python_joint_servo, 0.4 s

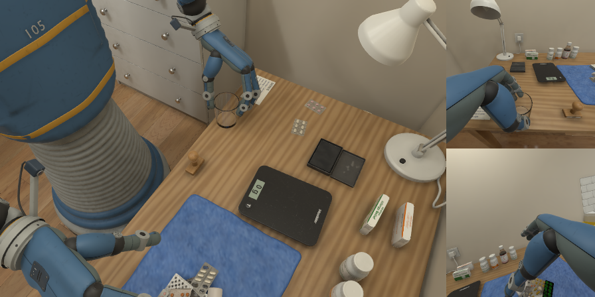R joints 128 21 0 121 -22 68 39, 756 -297 230, 63 53 -57, 77 -51 37, 154, tips 26 -17 196, 37 167 199, 7 168 200, -22 168 194. L joints 124 -10 -12 133 -25 59 58, 574 220 80, 14 -46 -88, -96 -29 0, 68, tips 26 -27 198, 37 -121 200, 7 -122 200, -22 -116 194. Torso joints 248. Camera 923 -336 809, -31 47 -83, 85 53 -2
right.servo_j([2.228, 0.374, -0.006, 2.113, -0.379, 1.186, 0.673])
right.gripper.move(0.154)
right.move_thumb(0.026, -0.017, 0.196)
right.move_index(0.037, 0.167, 0.199)
right.move_middle(0.007, 0.168, 0.200)
right.move_ring(-0.022, 0.168, 0.194)
left.servo_j([2.166, -0.179, -0.216, 2.321, -0.440, 1.028, 1.014])
left.gripper.move(0.068)
left.move_thumb(0.026, -0.027, 0.198)
left.move_index(0.037, -0.121, 0.200)
left.move_middle(0.007, -0.122, 0.200)
left.move_ring(-0.022, -0.116, 0.194)
torso.move(0.248)

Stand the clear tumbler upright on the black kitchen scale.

right.servo_j([2.225, 0.374, -0.006, 2.112, -0.379, 1.187, 0.673])
left.servo_j([2.322, -0.195, -0.107, 2.261, -0.338, 0.787, 1.051])
left.gripper.move(0.053)
left.move_thumb(0.028, -0.043, 0.196)
left.move_index(0.037, -0.111, 0.199)
left.move_middle(0.007, -0.115, 0.199)
left.move_ring(-0.022, -0.115, 0.194)
torso.move(0.249)
